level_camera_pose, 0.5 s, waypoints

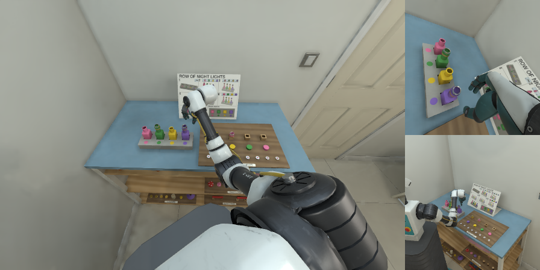R -67 505 548, 0 100 0, -69 0 72, 40, tips 15 20 124, 24 75 126, 7 74 125, -10 41 66, -21 40 59. Base. Head -32 49. Camera 680, 0 76 65, 100 0 0
R483626387500600500431500572040t500500500i500500500m500500500r500500500l500500500 B500500500 E500500

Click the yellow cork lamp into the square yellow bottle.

R518640389500600500431500572040
